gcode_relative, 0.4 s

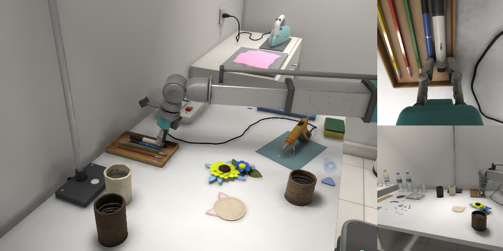R 926 260 31, 26 0 -97, 0 -100 -1, 20. Camera 476 1090 612, 34 -80 -49, -91 -40 2

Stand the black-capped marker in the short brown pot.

G91 G1 X0.0 Y0.3 Z-1.8
